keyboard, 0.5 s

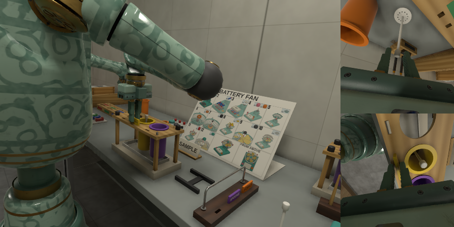R -112 222 720, -1 100 -1, 74 1 67, 14. L -235 267 1366, 20 82 54, -94 0 35, 28. Base. Camera 395, 2 26 96, 100 -7 0

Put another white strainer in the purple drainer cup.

R> d1 r12 L> f3
